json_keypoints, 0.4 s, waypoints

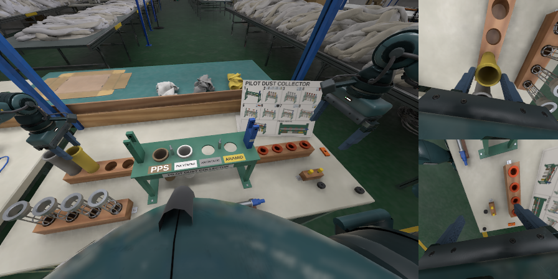R 338 -408 329, -1 0 -100, 100 0 -1, 110. L 520 458 187, 0 0 -100, -100 0 0, 57. Base. Head -10 48. Camera 107 -13 617, 66 -11 -75, -17 -99 0
{"right": {"points": [338.9, -408.8, 449.1, 273.2, -408.2, 329.5, 403.2, -408.5, 328.7]}, "left": {"points": [519.6, 458.0, 306.8, 481.7, 457.9, 186.6, 558.4, 457.7, 186.9]}, "base": [0.0, 0.0, 0.000], "head": [-0.167, 0.842]}

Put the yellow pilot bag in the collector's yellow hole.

{"left": {"points": [519.1, 456.4, 364.5, 485.4, 456.2, 244.3, 553.8, 456.1, 244.6]}}
